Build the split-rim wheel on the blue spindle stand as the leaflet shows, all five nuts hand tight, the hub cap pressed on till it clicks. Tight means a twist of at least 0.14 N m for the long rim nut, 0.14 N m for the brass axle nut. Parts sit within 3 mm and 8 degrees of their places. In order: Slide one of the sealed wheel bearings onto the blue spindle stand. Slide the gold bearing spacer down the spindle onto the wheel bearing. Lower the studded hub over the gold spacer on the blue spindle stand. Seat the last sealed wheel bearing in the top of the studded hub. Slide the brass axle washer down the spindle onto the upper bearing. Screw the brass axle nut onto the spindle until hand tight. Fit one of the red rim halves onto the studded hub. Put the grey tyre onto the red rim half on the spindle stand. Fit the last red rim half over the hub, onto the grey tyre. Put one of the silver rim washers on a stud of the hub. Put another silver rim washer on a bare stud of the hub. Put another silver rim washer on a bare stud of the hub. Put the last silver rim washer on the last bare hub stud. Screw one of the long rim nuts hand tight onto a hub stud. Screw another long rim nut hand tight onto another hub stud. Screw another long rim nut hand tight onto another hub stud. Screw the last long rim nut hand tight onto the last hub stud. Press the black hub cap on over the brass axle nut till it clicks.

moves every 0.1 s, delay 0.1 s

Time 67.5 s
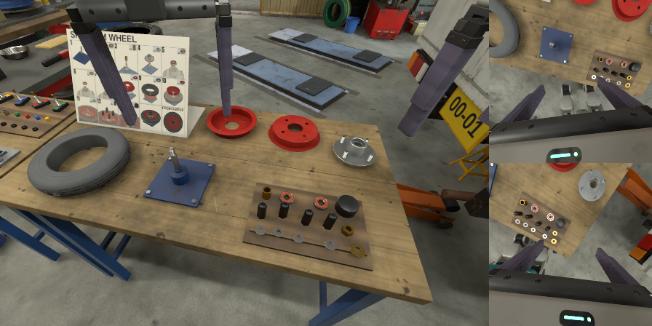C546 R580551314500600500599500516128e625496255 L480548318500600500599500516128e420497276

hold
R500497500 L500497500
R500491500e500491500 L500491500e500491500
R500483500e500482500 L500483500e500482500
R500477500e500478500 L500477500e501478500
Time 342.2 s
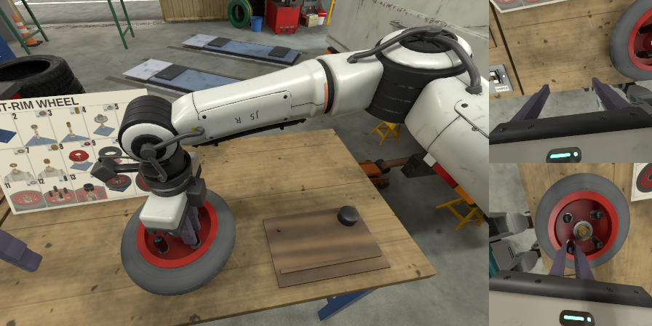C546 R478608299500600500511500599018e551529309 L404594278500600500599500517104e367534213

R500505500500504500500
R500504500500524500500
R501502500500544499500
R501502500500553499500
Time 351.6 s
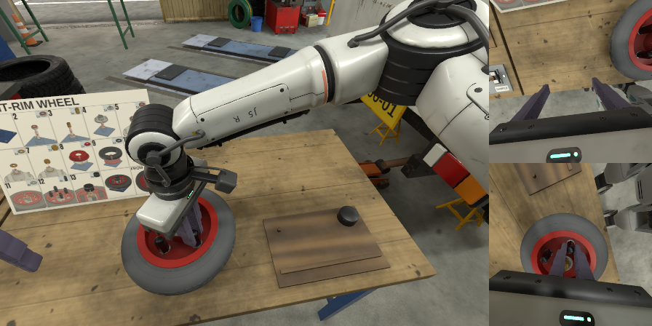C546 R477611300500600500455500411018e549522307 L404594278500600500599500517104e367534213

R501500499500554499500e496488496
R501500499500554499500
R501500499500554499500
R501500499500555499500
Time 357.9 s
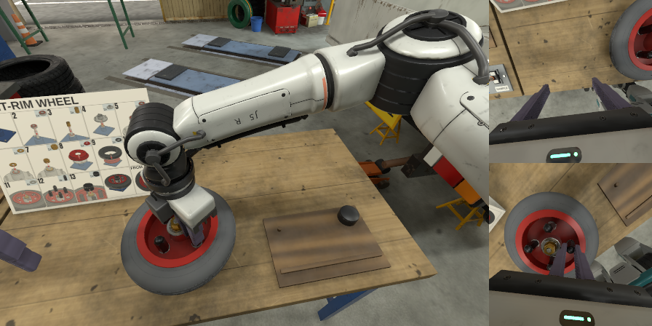C546 R478610300500600499568499426018e550525308 L404594278500600500599500517104e367534213

R501500500501554499500
R501500500500554499500
R501500500500555499500
R501500500500555499500e497491498
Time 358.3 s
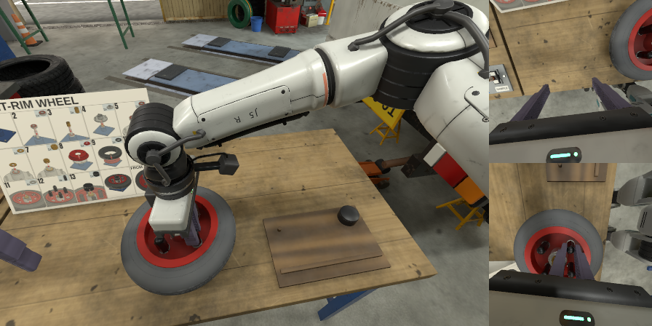C546 R478610300500600500491500400018e550523308 L404594278500600500599500517104e367534213

R501500500500554499500
R501500500500554499500
R501500499500554499500
R501500499500554499500
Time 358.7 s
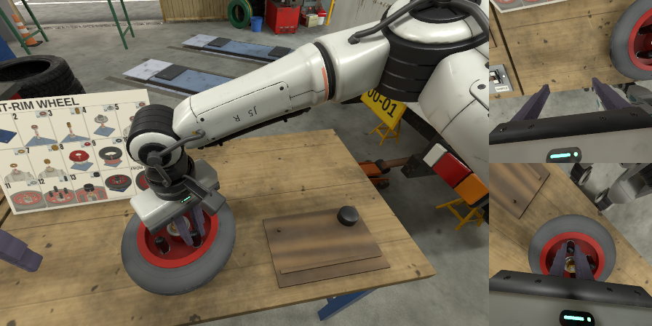C546 R478611300500600500420500440018e549520307 L404594278500600500599500517104e367534213

R501500499500554499500e495489496
R501500499500555499500
R501500499500555499500
R501500500500554499500
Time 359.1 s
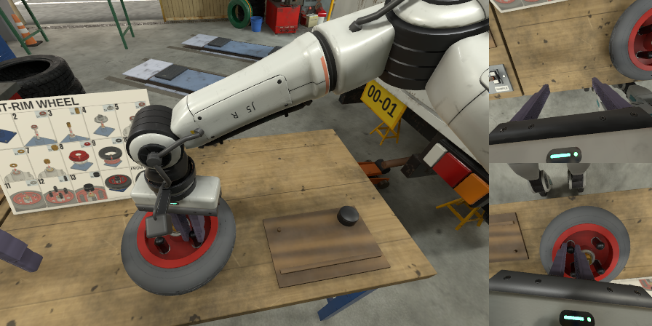C546 R478611300500600500402500519018e548516306 L404594278500600500599500517104e367534213

R500500500500552499500
R500500500500543499500
R500500500500531499510
R500500500500518500509
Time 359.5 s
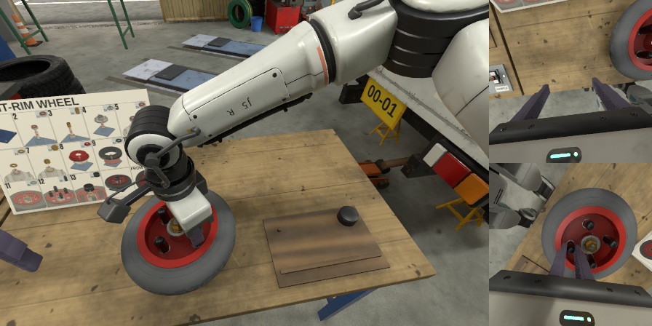C546 R478611300500600500442500581018e546512304 L404594278500600500599500517104e367534213

R500500500500507500500
R500500500
hold
hold
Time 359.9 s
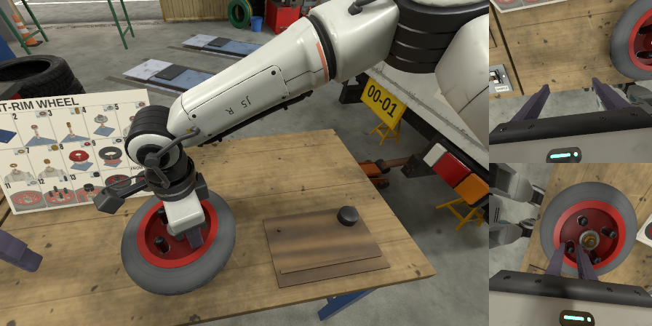C546 R478611300500600500456500590027e545511303 L404594278500600500599500517104e367534213

hold
hold
R500500500500477500500
R500500500499454500500
R500500500499446500500
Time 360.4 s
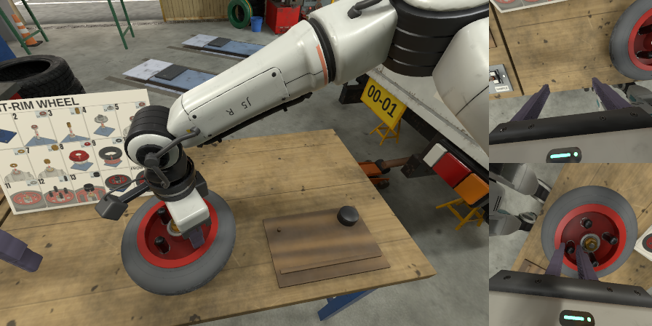C546 R478611300500600500436500577027e546512304 L404594278500600500599500517104e367534213

R500500500500446500500
R500500500500446500500
R500500500500446500500
R500500500500446500500e503506502
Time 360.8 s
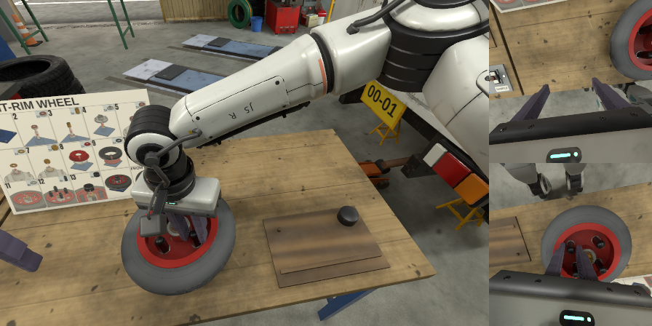C546 R478611300501600500400501505027e547517306 L404594278500600500599500517104e367534213

R501501500500445500500
R500500500499445500500
R500500500499446500500
R500500500500446500500
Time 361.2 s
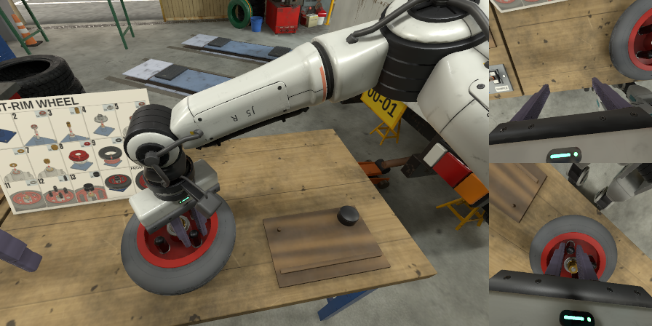C546 R478611300501600500430500429027e548521307 L404594278500600500599500517104e367534213

R500500500500446501500
R500500500499446500500
R500500500499447500500e501504501
R499500500500456500500
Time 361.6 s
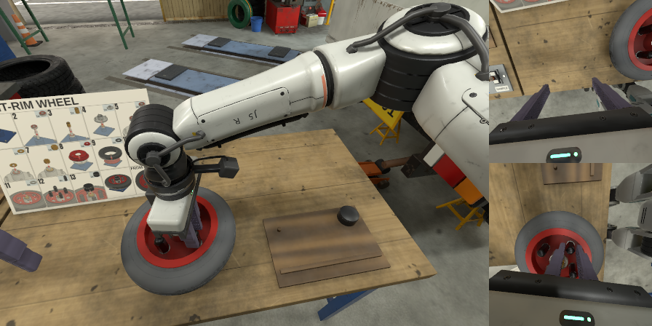C546 R478611300501600499505499400027e549524308 L404594278500600500599500517104e367534213

R500500500500468500500
R500500499500483500500
R500500500
R500500500
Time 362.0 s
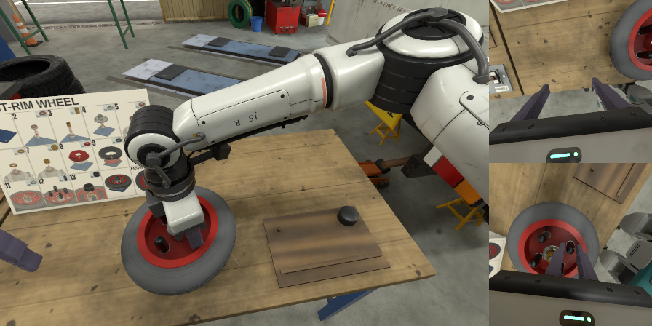C546 R478611300501600500544500410027e550525308 L404594278500600500599500517104e367534213

R500500500500500500481
hold
hold
hold
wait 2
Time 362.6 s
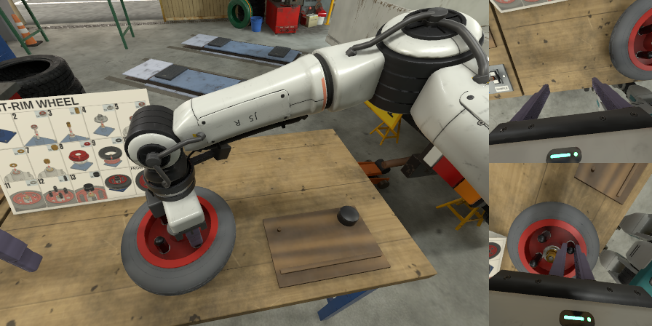C546 R478611300501600500544500410018e550525308 L404594278500600500599500517104e367534213

R500500500500504500500
R500500500500523500500
R500500500500544500500
R500500500500553500500
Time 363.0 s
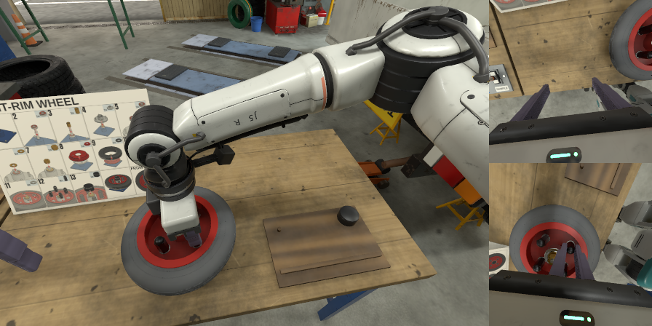C546 R478611300501600500520500402018e550525308 L404594278500600500599500517104e367534213

R500500500500554500500e498491498
R500500500501554500500
R500500500501554500500
R500500501500555500500
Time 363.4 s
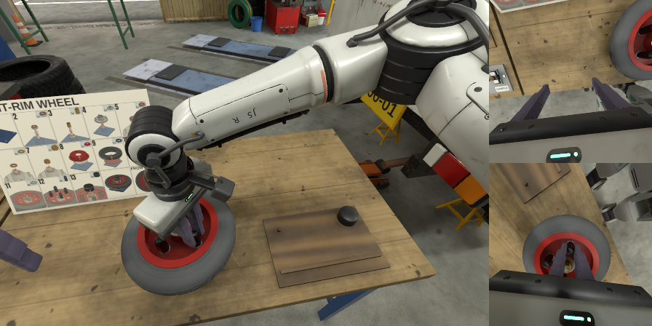C546 R478611299500600500442500419018e549522307 L404594278500600500599500517104e367534213

R500500501500555500500
R500500501501554499500
R500500501501554499500
R501500501501555499500
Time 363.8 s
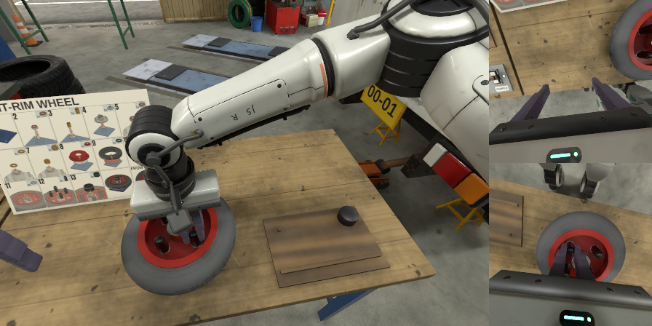C546 R478611300500600499401500489018e548519307 L404594278500600500599500517104e367534213

R501500501501552499500e495488495
R501500501501539499500
R501500500501526499500
R501500501500520499500
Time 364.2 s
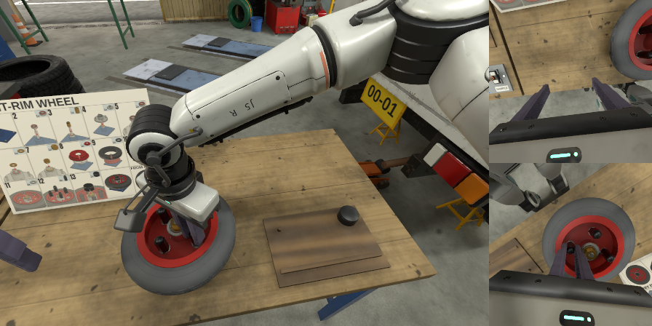C546 R478611300500600500416500554018e547515305 L404594278500600500599500517104e367534213

R502500502500519499500
R503500503501519499500
R503500503501518499500
R503500503500512499500
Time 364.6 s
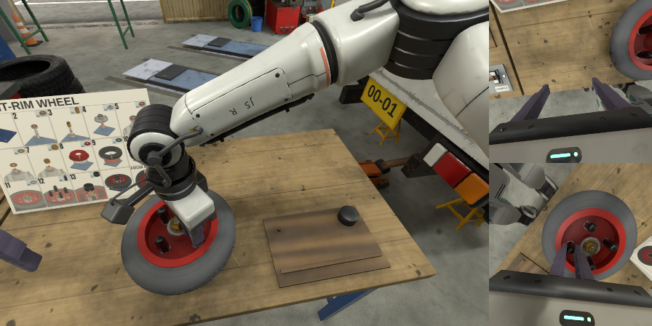C546 R478611300499600499434500575018e547513305 L404594278500600500599500517104e367534213

hold
hold
R502500501501497499500
R501500500501493499511
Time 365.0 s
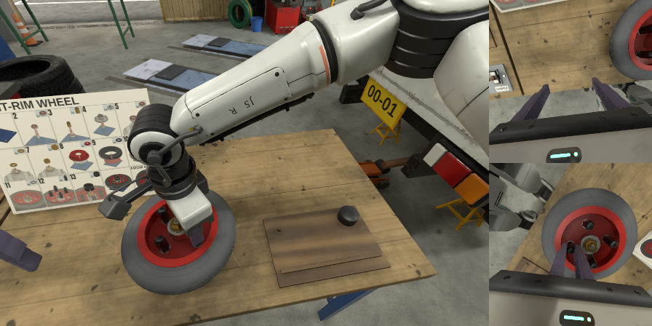C546 R478611300499600499438500579018e547513304 L404594278500600500599500517104e367534213

R500500500500494499500
R500500499
hold
R500498499500499500535
